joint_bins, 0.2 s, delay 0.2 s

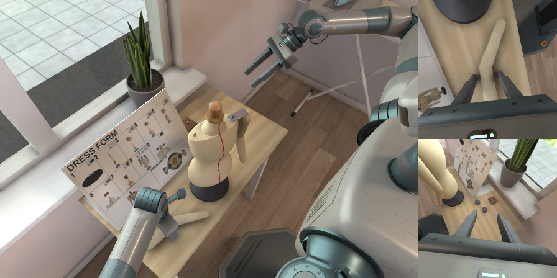R joints 122 84 -124 126 -78 45 -15, 527 -329 273, 41 53 -74, 79 -62 0, 59. L joints 52 50 -73 122 -115 87 -30, 461 218 15, -1 -9 -100, -99 15 0, 64. Torso joints 685. Base. Camera 194 383 948, 34 -48 -81, -79 -62 4

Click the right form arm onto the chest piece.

128 128 128 128 128 128 128 117 115 143 140 110 172 99 81 127 128 128 128 128
